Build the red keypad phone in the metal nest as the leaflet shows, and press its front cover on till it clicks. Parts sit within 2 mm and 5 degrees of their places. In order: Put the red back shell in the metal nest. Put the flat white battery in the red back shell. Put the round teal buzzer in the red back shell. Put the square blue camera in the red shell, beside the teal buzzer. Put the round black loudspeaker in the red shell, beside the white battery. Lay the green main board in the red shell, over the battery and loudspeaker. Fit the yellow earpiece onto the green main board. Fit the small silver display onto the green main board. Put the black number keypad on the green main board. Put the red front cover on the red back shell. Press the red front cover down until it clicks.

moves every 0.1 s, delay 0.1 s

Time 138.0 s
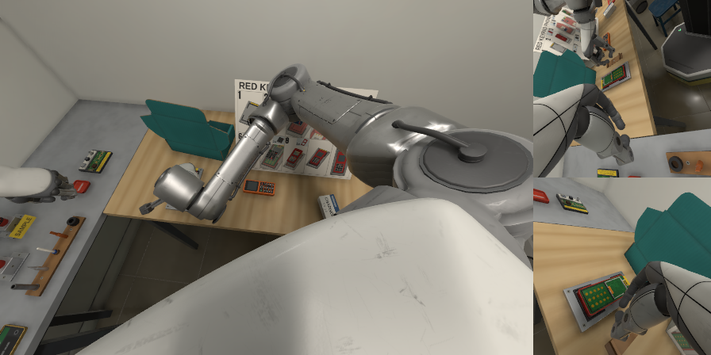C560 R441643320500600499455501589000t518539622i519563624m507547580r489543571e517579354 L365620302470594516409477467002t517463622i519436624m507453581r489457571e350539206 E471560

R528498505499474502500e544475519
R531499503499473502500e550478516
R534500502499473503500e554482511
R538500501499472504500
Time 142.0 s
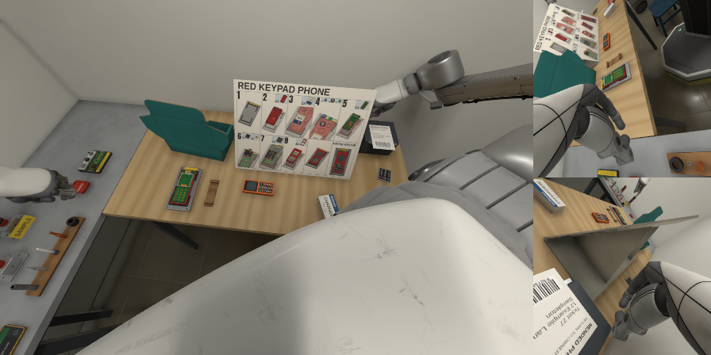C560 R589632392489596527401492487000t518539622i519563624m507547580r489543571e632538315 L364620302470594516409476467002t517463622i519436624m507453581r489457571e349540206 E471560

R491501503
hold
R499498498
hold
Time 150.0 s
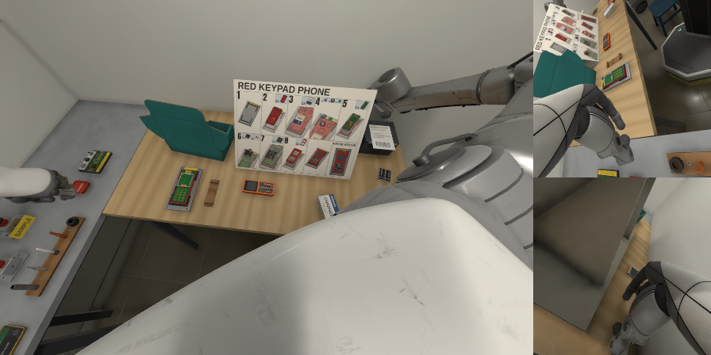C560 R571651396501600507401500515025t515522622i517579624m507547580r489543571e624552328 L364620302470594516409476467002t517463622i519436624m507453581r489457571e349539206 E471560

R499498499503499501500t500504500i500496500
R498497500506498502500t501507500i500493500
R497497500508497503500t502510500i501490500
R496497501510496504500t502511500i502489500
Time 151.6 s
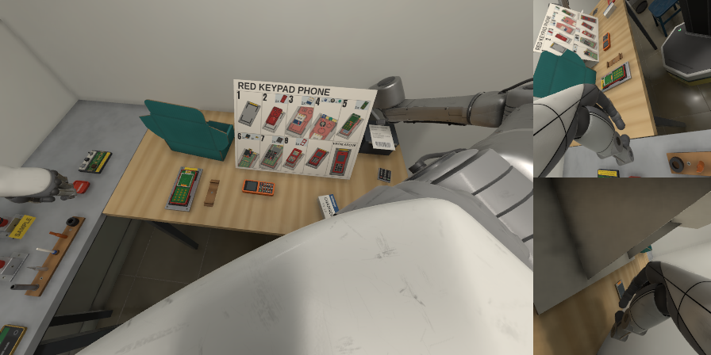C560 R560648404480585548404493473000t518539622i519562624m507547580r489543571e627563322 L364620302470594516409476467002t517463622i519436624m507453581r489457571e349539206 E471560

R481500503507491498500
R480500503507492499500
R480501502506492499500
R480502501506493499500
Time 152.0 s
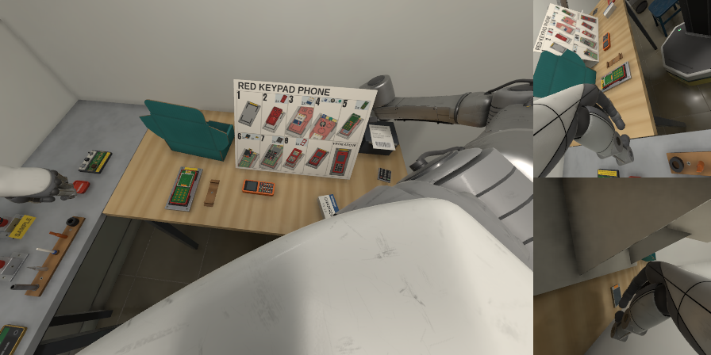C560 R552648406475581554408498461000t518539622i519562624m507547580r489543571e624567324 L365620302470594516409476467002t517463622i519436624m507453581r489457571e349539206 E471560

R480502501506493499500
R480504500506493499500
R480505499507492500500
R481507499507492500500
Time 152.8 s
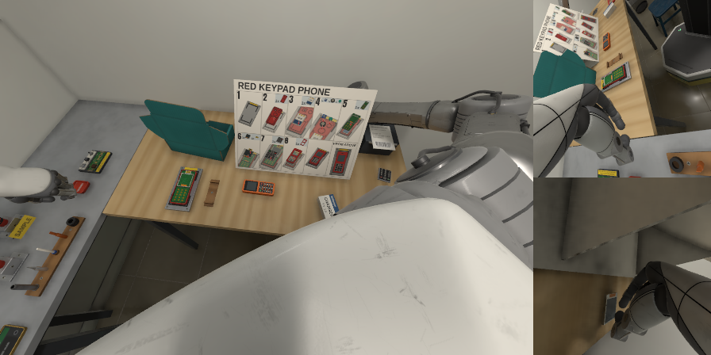C560 R536653407464571560419507442000t518539622i519562624m507547580r489543571e617576329 L365620302470594516409476467002t517463622i519436624m507453581r489457571e349539206 E471560

R495504501
R499504499
R500503499
R500503499
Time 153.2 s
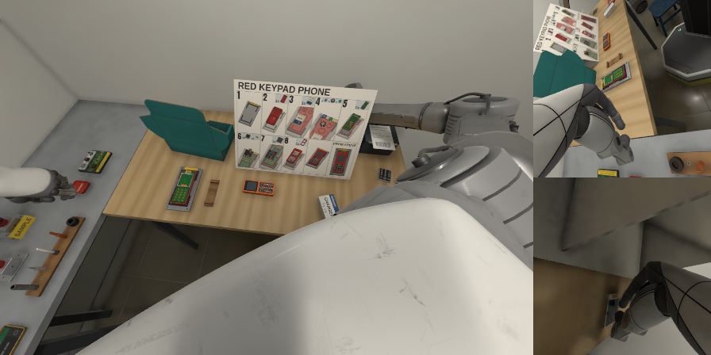C560 R534655407463570560421509440000t518539622i519562624m507547580r489543571e615579330 L365620302470594516409477467002t517463622i519436624m507453581r489457571e349539206 E471560

R500502499
R501501499
R501501499
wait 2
R505501499498503499500
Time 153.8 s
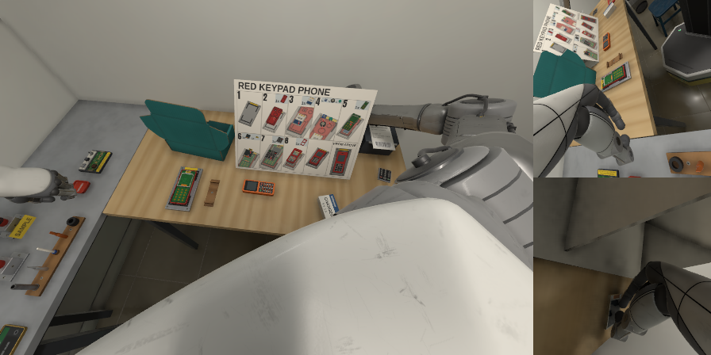C560 R534656407463570560420509440000t518539622i519562623m507547580r489543571e614580331 L365620302470594516409477467002t517463622i519436624m507453581r489457571e349539206 E471560

R510501499497506497500
R514501499495509496500
R515501499494509496500i499501501
R516501499494510496500
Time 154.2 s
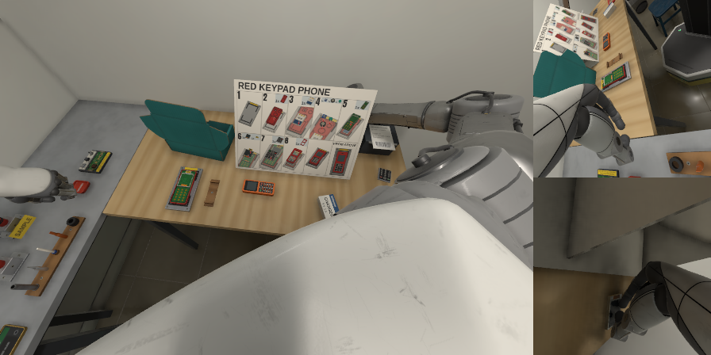C560 R537656407469574560417509446000t518539622i519562623m507547580r489543571e616577331 L365620302470594516409477467002t517463622i519436624m507453581r489457571e349539206 E471560

R516501499494509496500i499502501
R516501498494509497500
R514501498494508497500
R510501498496505498500
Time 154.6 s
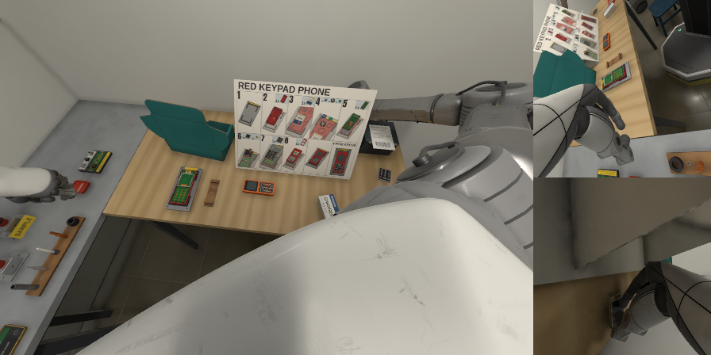C560 R543656407481580557411509456000t518539622i519562623m507547580r489543571e618571331 L365620303470594516409477467002t517463622i519436624m507453581r489457571e349539206 E471560

Ri499502502
hold
hold
R507501498497503499500
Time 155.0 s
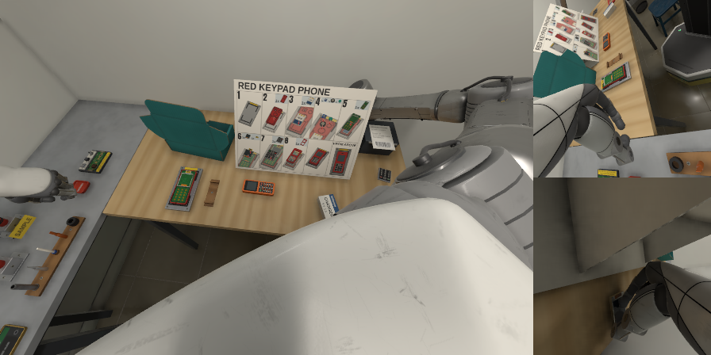C560 R546656407484582554409509460000t518539622i519562623m507547580r489543571e618569331 L365620303470594516409477467002t517463622i519436624m507453581r489457571e349539206 E471560

R513500497494507498500
R518500496492509498500
R518501496492509498500
R513501496495507498500
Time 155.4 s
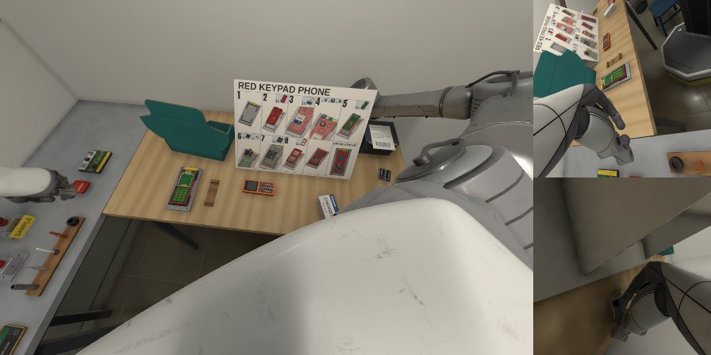C560 R550656406490586550406509466000t518539622i519563624m507547581r489543571e619566331 L365620302470594516409477467002t517463622i519436624m507453581r489457571e349539206 E471560

hold
R500498499500500500500
R498496500501498500500
R493495501503496501500
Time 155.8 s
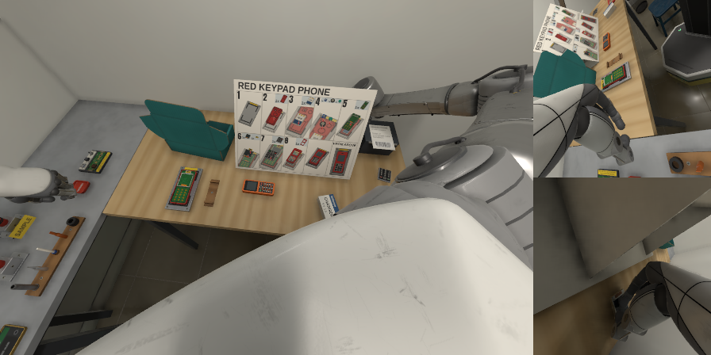C560 R553656405494588546405509471000t518539622i519563625m507547581r489543571e620564331 L365620302470594516409477467002t517463622i519436624m507453581r489457571e349539206 E471560

R489496501505494501500i500499499
R487499501506493501500
R489501501506494501500
R494502500
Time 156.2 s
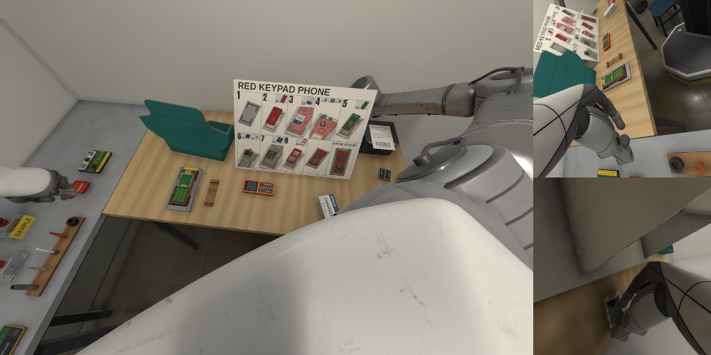C560 R549655406489585551407509465000t518539622i519563624m507547581r489543571e619565331 L365620302470594516409476467002t517463622i519436624m507453581r489457571e349539206 E471560

R498503499501499501500
hold
R500502499
hold
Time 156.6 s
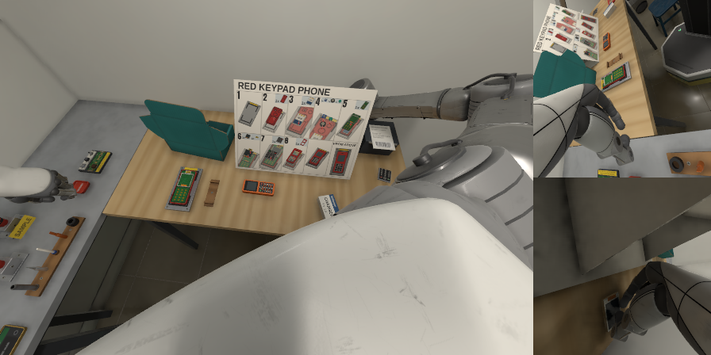C560 R547656406487584553408509462000t518539622i519563624m507547581r489543571e618568331 L365620302470594516409477467002t517463622i519436624m507453581r489457571e349539206 E471560

hold
hold
R507500498498503499500
R514500497495506499500
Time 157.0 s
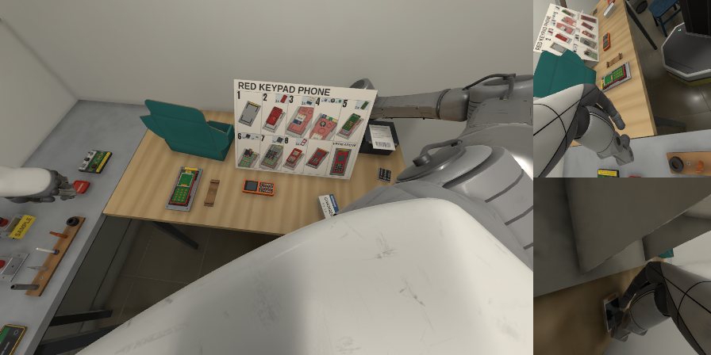C560 R547656407487584553408509462000t518539622i519562623m507547580r489543571e618568331 L365620302470594516409477467002t517463622i519436624m507453581r489457571e349539206 E471560

R521500495492508498500
R524500493491510498500
R526500492491510498500
R526500491491510498500
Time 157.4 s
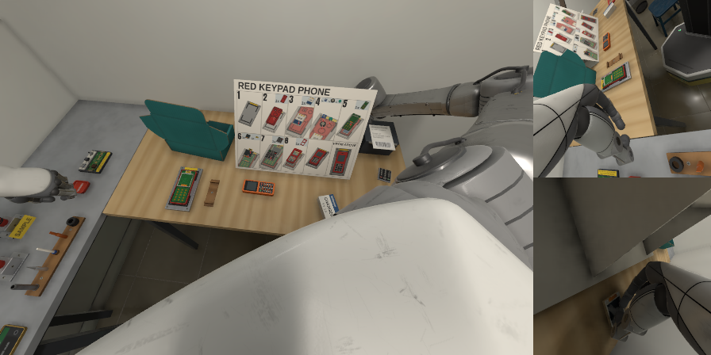C560 R556657404495589544404508473000t518539622i519562624m507547580r489543571e620564331 L365620302470594516409477467002t517463622i519436624m507453581r489457571e349539206 E471560

R526500490491511498500
R525500489491511499500
R523500489491511499500
R520500490491512499500
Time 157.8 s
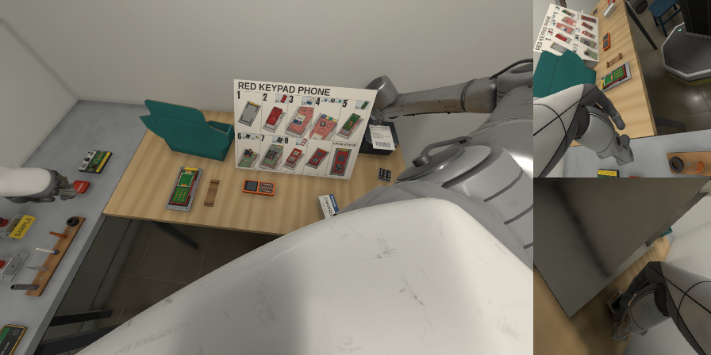C560 R567657400502594533401507487000t518539622i519562624m507547580r489543571e623558329 L365620302470594516409477467002t517463622i519436624m507453581r489457571e349539206 E471560

R516500491492511499500
R512500493494508500500
R507500496496505500500i500501501
hold
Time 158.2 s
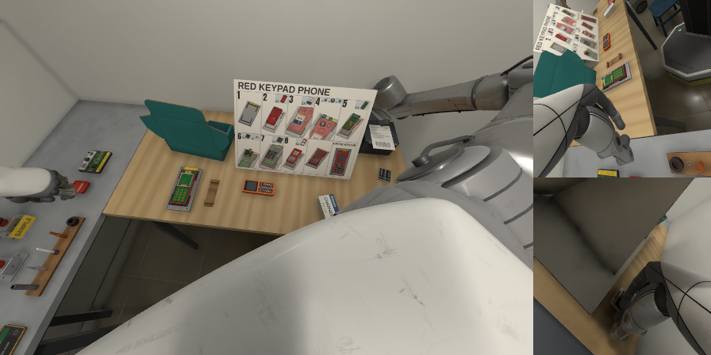C560 R573657397507597522400507499000t518539622i519562623m507547580r489543571e624555327 L365620302470594516409477467002t517463622i519436624m507453581r489457571e349539206 E471560

R500497499
R500494499t499498500i499503501
R497491499498502501500t499494500i499507500
R494489499496505503500t499491500i499509499
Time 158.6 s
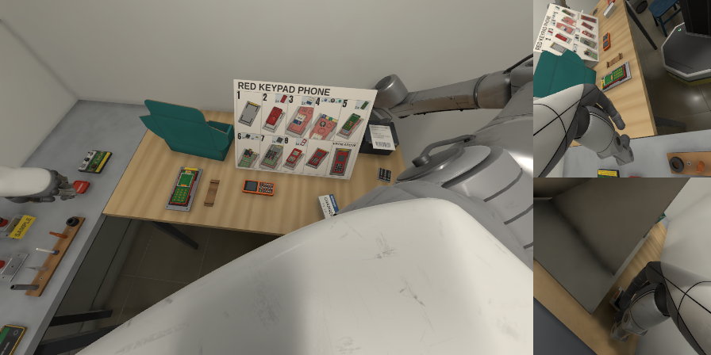C560 R573656397507598521400507501001t518538622i519564624m507547581r489543571e624554327 L364620302470594516409476467002t517463622i519436624m507453581r489457571e349539206 E471560

R492489500493507504500t498489500i499510499
R491491500492508505500t498489500i498510499
R492493500493508504500t499491500i499508500
R494495500495506503500
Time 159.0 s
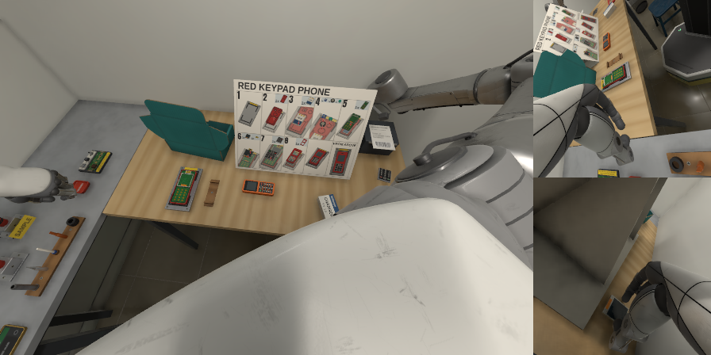C560 R569652396503599510401502510020t516526622i517576623m507547580r489543571e624552328 L365620302470594516409476467002t517463622i519436624m507453581r489457571e349539206 E471560

hold
R499499499499501501500
hold
hold
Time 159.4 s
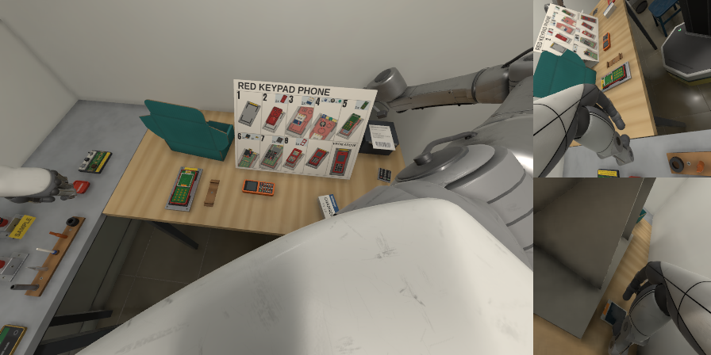C560 R568651397501600507401500515025t515522622i517580623m507547580r489543571e623552329 L365620302470594516409476467002t517463622i519436624m507453581r489457571e349539206 E471560

hold
R499501499
R498504499500499500500
R498507499500498500500
R498509499
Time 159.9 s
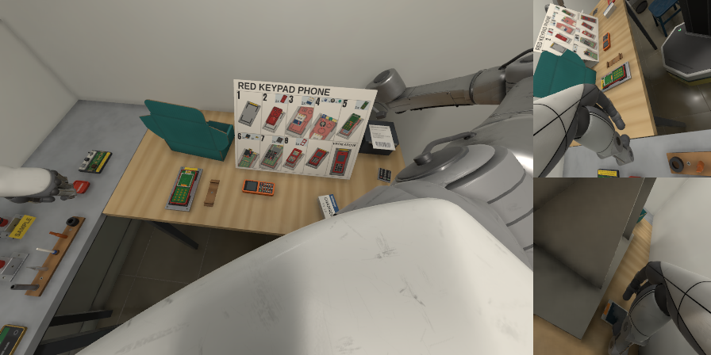C560 R568653397501600507401500514025t515522622i517580623m507547580r489543571e623553329 L365620302470594516409476467002t517463622i519436624m507453581r489457571e349539206 E471560

R498509499501499500500
R499508499
R500506499
R500504499
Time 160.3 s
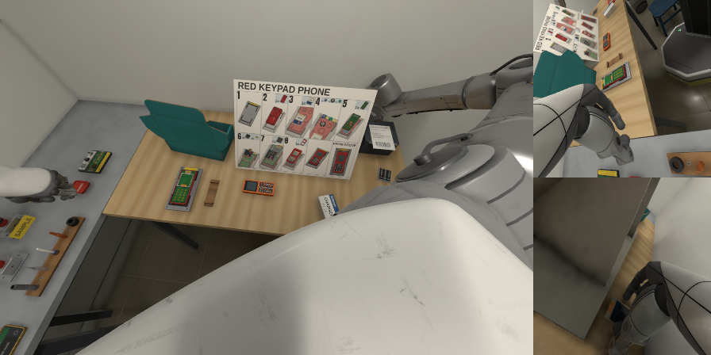C560 R567657397501600507401500512025t515522622i517580623m507547580r489543571e622557330 L365620302470594516409476467002t517463622i519436624m507453581r489457571e349539206 E471560

R500502499
R500501499
hold
hold
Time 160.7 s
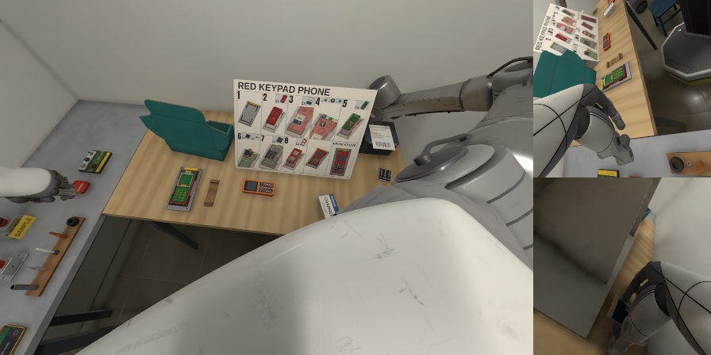C560 R567658397501600507401500512025t515522622i517580623m507547580r489543571e621558330 L365620302470594516409476467002t517463622i519436624m507453581r489457571e349539206 E471560

Rt500502500i500498500
Rt501505500i501495500
hold
Rt501504500i501495500
Rt500499500i499500500
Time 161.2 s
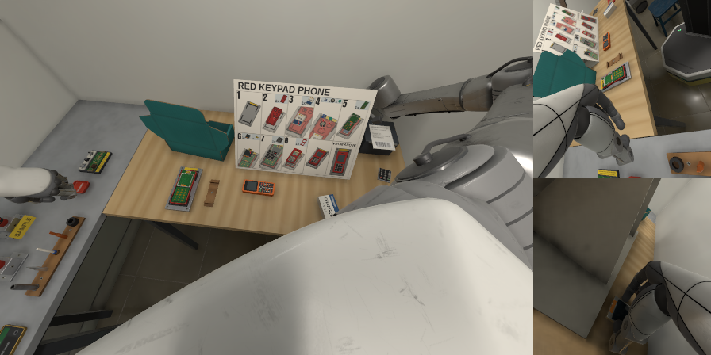C560 R567658397501600507401500512019t516525622i518576624m507547580r489543571e621558330 L365620302470594516409476467002t517463622i519436624m507453581r489457571e349539206 E471560

Rt500502500i500497499m500500499r500500499
Rt500504499m500500496r500500497
Ri500496499
Rt500504499m500500496r500500497
Rm500500497r500500497
Rt500504499m500500497r500500497
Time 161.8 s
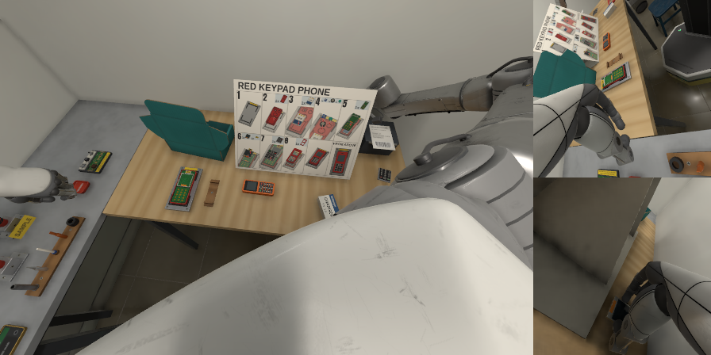C560 R567658397501600507401500512019t516525622i517574623m507547576r489543568e621558330 L365620302470594516409476467002t517463622i519436624m507453581r489457571e349539206 E471560

Rt500504499m500500497r500501497
hold
R500498499
hold
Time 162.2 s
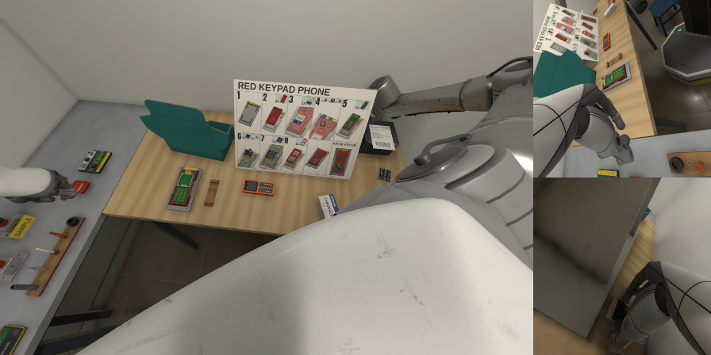C560 R567658397501600507401500512019t516526622i517574623m507547573r489544564e621558330 L365620302470594516409477467002t517463622i519436624m507453581r489457571e349539206 E471560

R500497499
R500497498
R500496499
R500494499
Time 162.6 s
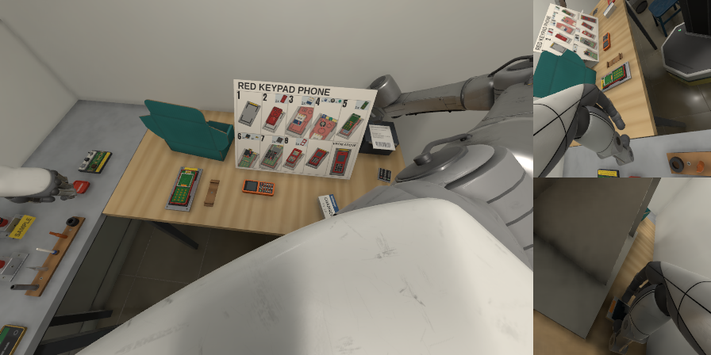C560 R567657397501600507401500512019t516526622i517575624m507547573r489544564e622558330 L365620302470594516409476467002t517463622i519436624m507453581r489457571e349539206 E471560

R500492498
R502487496
R506480493
R510473491499501500500
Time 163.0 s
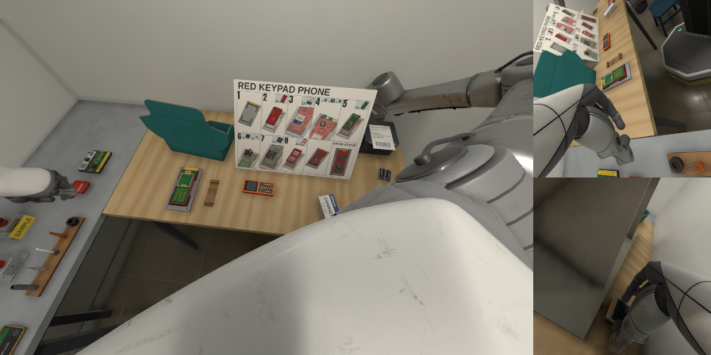C560 R568653396501600507401500512019t516526622i517575624m507547573r489544564e622555329 L365620302470594516409476467002t517463622i519436624m507453581r489457571e349539206 E471560

R513469489499502500500
R517468489499503500500
R521469489499503501500
R527470489498502503500
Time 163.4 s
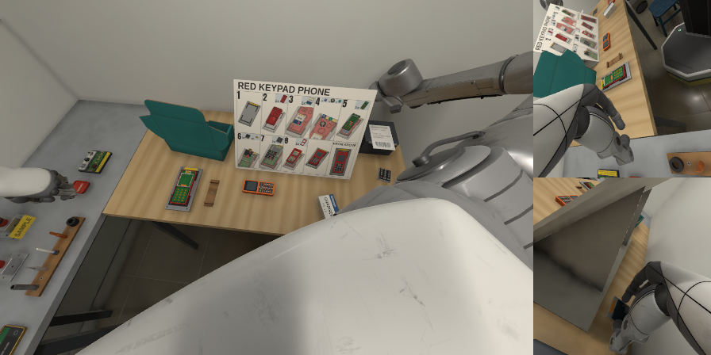C560 R574641392501600506401500516019t516526622i517575624m507547573r489544564e626543325 L364620302470594516409477467002t517463622i519436624m507453581r489457571e349539206 E471560

R533472487497502504500
R540476482497500504500
R543481475496498503500
R541485467496495502500
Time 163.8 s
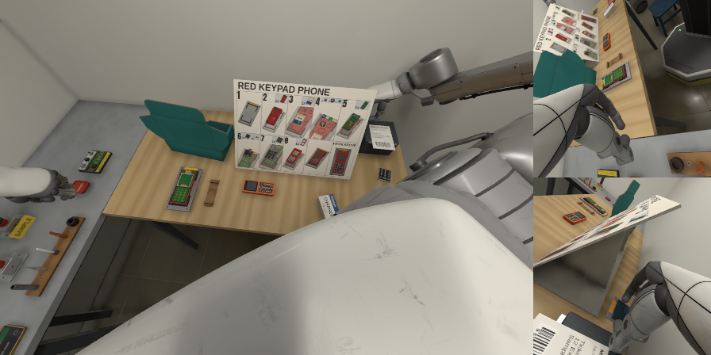C560 R588630386496600503402496517019t516526622i517575624m507547573r489544564e629530318 L364620302470594516409477467002t517463622i519436624m507453581r489457571e349539206 E471560

R536489460497492501500
R528493451498489499500
R517497444499487497500
R500501440500487496500t500504500i501496499m500501499r500501499
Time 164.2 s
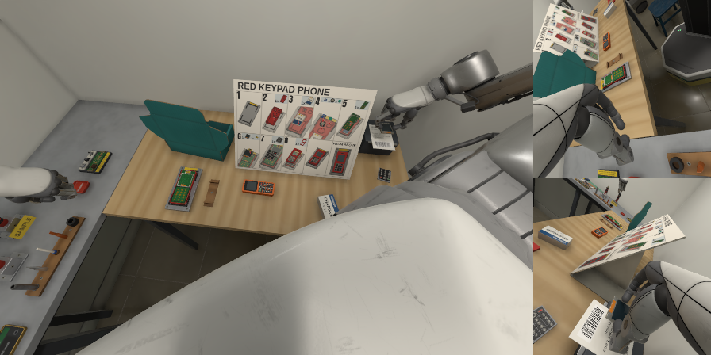C560 R602627369496600499400496505019t516526622i517575624m507547572r489544564e628517314 L364620302470594516409476467002t517463622i519436624m507453581r489457571e348539206 E471560

R483505441501487495500t500504500
R469508446501489495500t500504500
R460510452501492497500t499504499e498491494
R453513458501494498500t499504499
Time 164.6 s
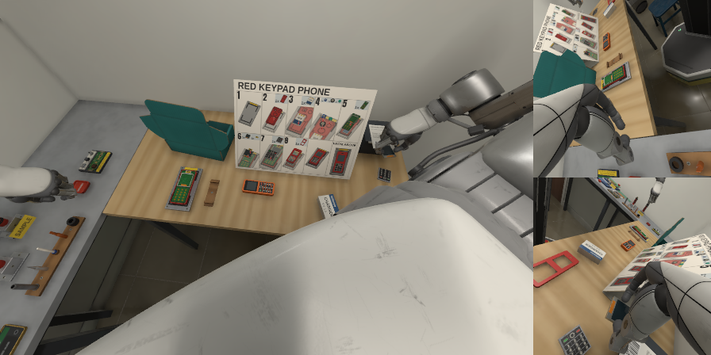C560 R595629347502600501401502489019t516526623i518574624m507548572r489545563e624504311 L364620303470594516409476467002t517463622i519436624m507453581r489457571e349540207 E471560

R448515463500496500500t499504499
R446516468500497502500t499504499
R444517473500499504500t499504499
R442517478499500505500t499504499
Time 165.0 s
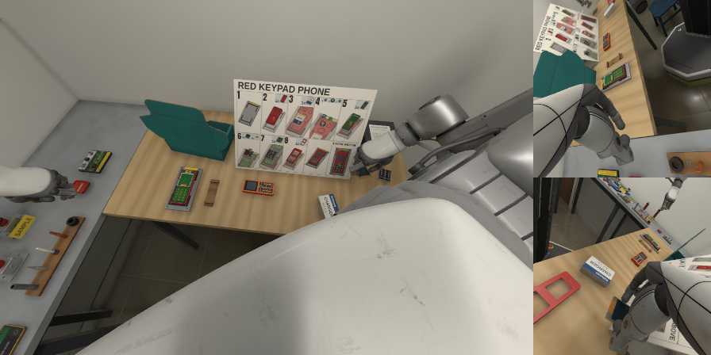C560 R573636332502600502401502483019t516526623i518574624m507548572r489545563e626507311 L364620303470594516409477467002t517463622i519436624m507453581r489457571e349539206 E471560

R440516482499501506500t499504499
R440514487499501506500t499504499
R440512491499500505500t499504499
R444509496500500504500t499504499
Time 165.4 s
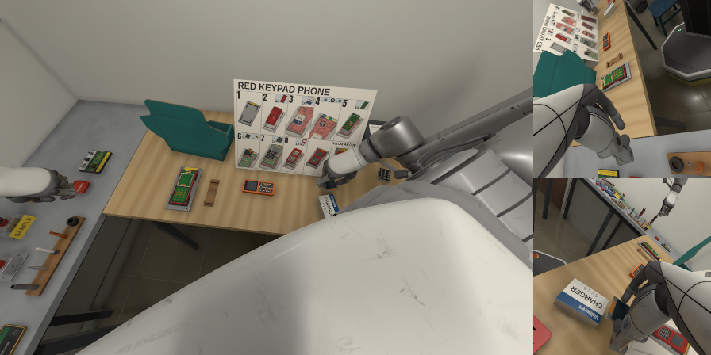C560 R548643325495600500401495484019t516526623i518574624m507548572r489545563e630527316 L364620303470594516409477467002t517463622i519436624m507453581r489457571e349539207 E471560

R449506498500500503500t499504499
R451504499500500502500t499504499
R450502500t499504499
R448501501501499501500t499504499
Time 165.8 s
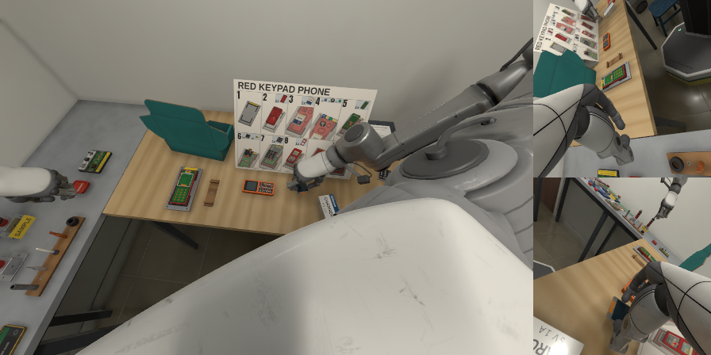C560 R526646324492600500402492484019t516526623i518574624m507548572r489545563e622541330 L364620303470594516409476467002t517463622i519436624m507453581r489457571e349539206 E471560

R442500503502500500500t499504499
R438499504t499504499
R436497505502501499500t499504499
R435497505503502498500t499504499e425503539
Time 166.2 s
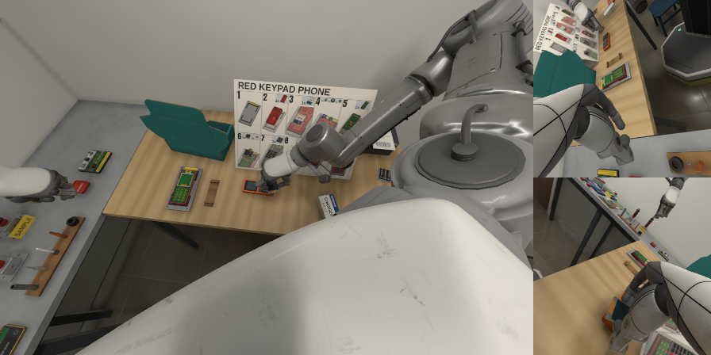C560 R502646326492600501402492484019t516526623i518574624m507548572r489545563e600547350 L365620302470594516409476467002t517463622i519436624m507453581r489457571e349539206 E471560

R435495505503503497500t499504499e421498533
R435494505502504497500t499504499e420495525
R435494505501505497500t499504499e421492518
R434493505501506497500t499504499
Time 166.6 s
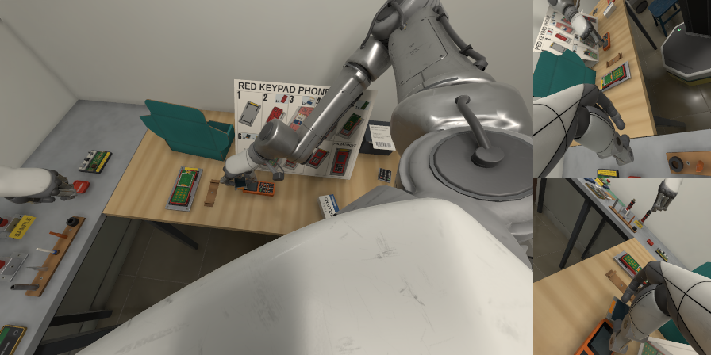C560 R475645328497600504401498489019t516526623i518574624m507548572r489545563e569546364 L365620302470594516409476467002t517463622i519436624m507453581r489457571e349539206 E471560

R434494505501507497500t499504499
R436496506501508497500t499504499
R440500507500509498500t499504499
R446504507499509500500t499504499e449505492
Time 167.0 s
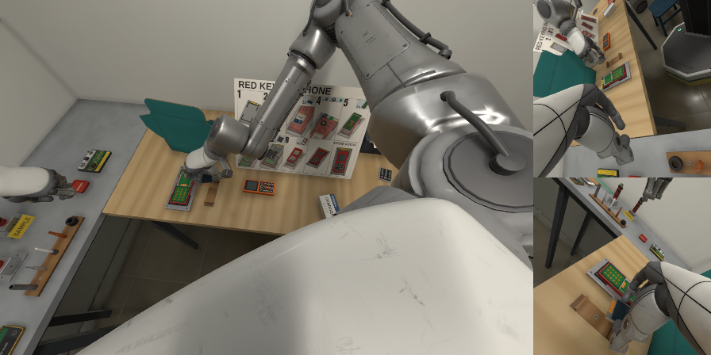C560 R448643331504600505400504499019t516526623i518574624m507548572r489545563e537541366 L365619302470594516409477467002t517463622i519436624m507453581r489457571e350539206 E471560

R456509508498508502500t500504499e464515493
R468513508498506503500e478520494
R481515507497504503500
R489510505498502504500
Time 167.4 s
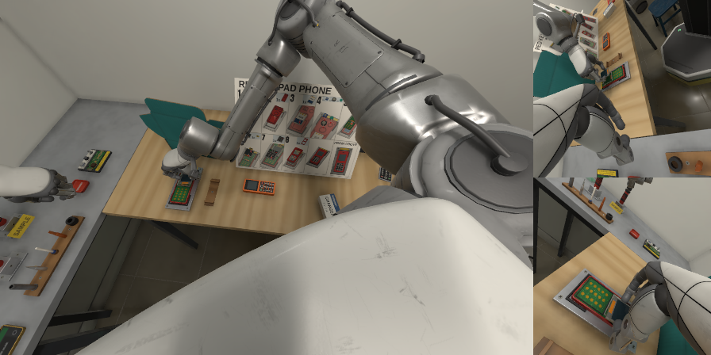C560 R431648333503600502400503509019t516526622i518574624m507548572r489545563e521545362 L365620302470594516409477467002t517463622i519436624m507453581r489457571e350540206 E471560

R497508502
hold
hold
hold
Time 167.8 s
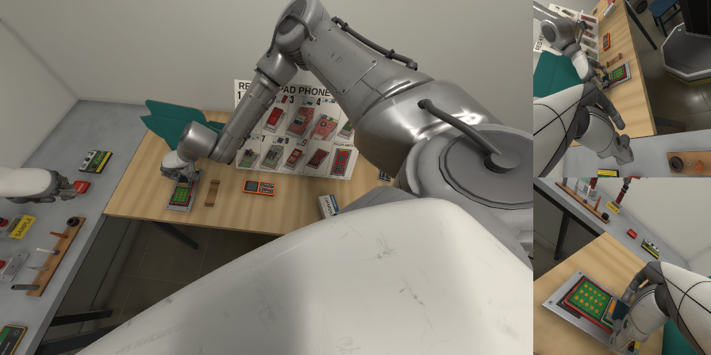C560 R428651334501600500400501510019t516526622i518574624m507548572r489545563e520551362 L365620302470594516409477467002t517463622i519436624m507453581r489457571e350539206 E471560

hold
hold
R503499501
hold
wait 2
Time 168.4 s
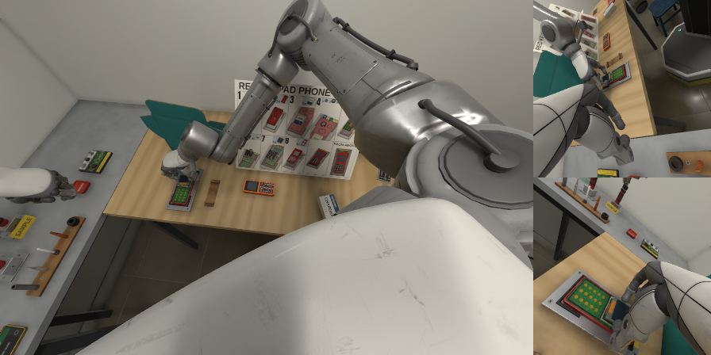C560 R429651335500600500400500510019t516526622i518574624m507548572r489545563e521551362 L365620302470594516409477467002t517463622i519436624m507453581r489457571e350539206 E471560

R501500499500502500500
R501500499500504500500
R502500499500504501500
R502500499500503501500
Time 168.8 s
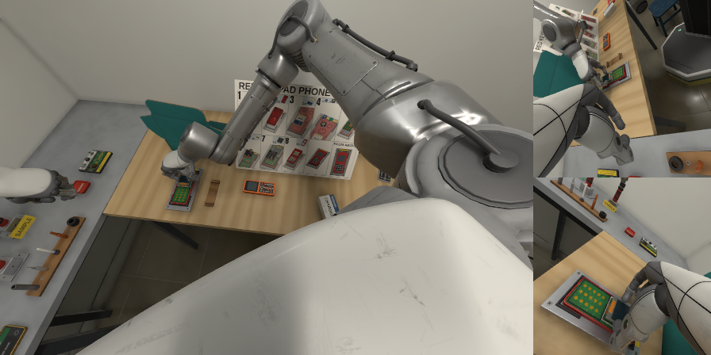C560 R429651334500600500401500513019t516526622i518574624m507548572r489545563e521552362 L365620302470594516409477467002t517463622i519436624m507453581r489457571e350539206 E471560

R502501499
R501502499
R501503500
R501503500
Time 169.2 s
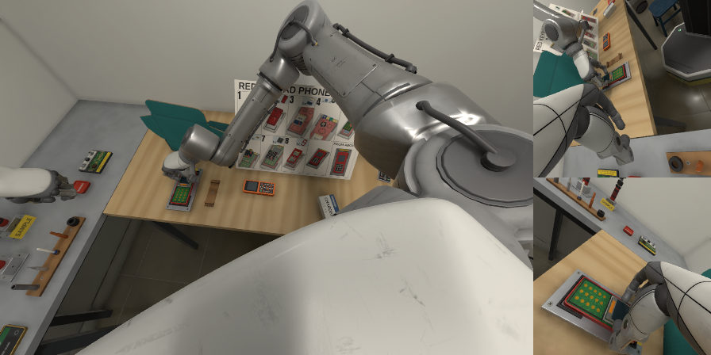C560 R429652334500600500401500515019t516526622i518574624m507548572r489545563e522554362 L365620302470594516409477467002t517463622i519436624m507453581r489457571e350539206 E471560

hold
hold
R501499499500499500500
hold
hold
